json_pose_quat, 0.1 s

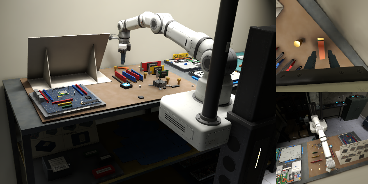R 817 32 908, 0 0 -100, 80 -60 0, 33. Base. Camera -696 832 1430, 78 -48 -39, -50 -86 6
{"arm": {"position": [0.817, 0.032, 0.908], "rotation": [0.000, -0.896, -0.445, -0.003], "gripper": 0.033}, "base": [0.000, 0.000, 0.000]}

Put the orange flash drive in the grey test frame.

{"arm": {"position": [0.817, 0.032, 0.906], "rotation": [0.000, -0.895, -0.445, -0.004]}}
